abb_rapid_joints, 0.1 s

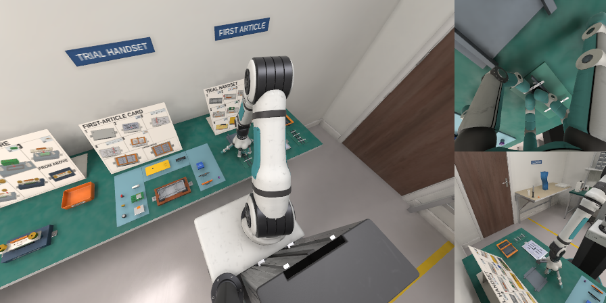R joints 19 37 117 -5 29 169, 481 -156 12, -5 -2 -100, -100 7 5, 12, tips 0 -15 132, 110 -36 131, 8 11 133, -8 11 132, -113 -37 129. Torso joints 681. Base. Camera 8 156 816, 52 -24 -82, -41 -91 0
MoveAbsJ [19.1,36.6,116.8,-4.7,28.8,168.8], vmax, fine, tool0;
g_MoveTo 12.1;
Set_thumb [0.0,-14.7,132.0];
Set_index [110.4,-35.9,131.4];
Set_middle [8.3,11.5,132.6];
Set_ring [-8.0,10.7,132.3];
Set_little [-112.8,-36.9,129.2];
Set_torso [680.7];
Set_base [0.0,0.0,0.0];

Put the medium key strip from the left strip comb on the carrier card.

MoveAbsJ [19.4,35.9,118.2,-4.2,26.6,169.2], vmax, fine, tool0;
g_MoveTo 13.2;
Set_thumb [0.0,-16.7,133.0];
Set_index [112.4,-36.9,129.4];
Set_middle [8.2,11.3,132.0];
Set_ring [-8.0,10.9,132.3];
Set_little [-112.6,-37.0,129.5];
